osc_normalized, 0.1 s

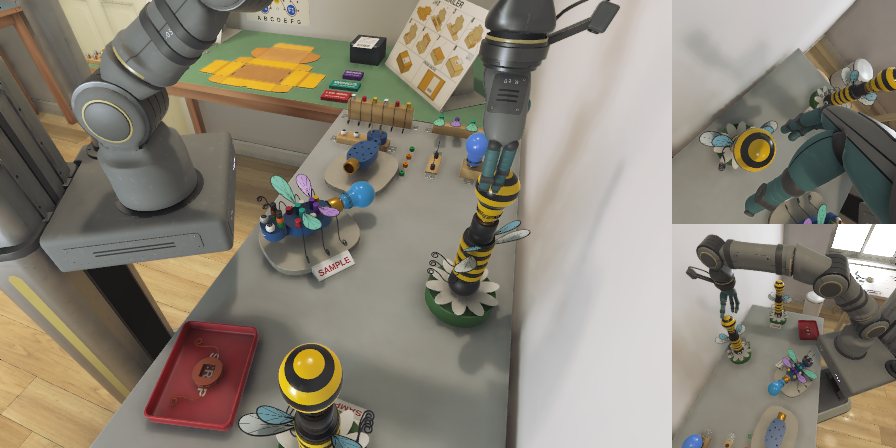R 552 -196 319, 27 39 -88, -43 -77 -47, 77, tips 13 -6 105, 20 84 106, 5 84 105. Base. Camera 286 -567 594, 11 71 -70, 99 -16 -2

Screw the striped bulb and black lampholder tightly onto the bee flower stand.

[-0.019, 0.007, 0.030, -0.005, -0.013, 0.050, -0.92, 0.000, 0.000, 0.000, 0.000, 0.000, 0.000, 0.000, 0.000, 0.000, 0.000, 0.000, 0.000]
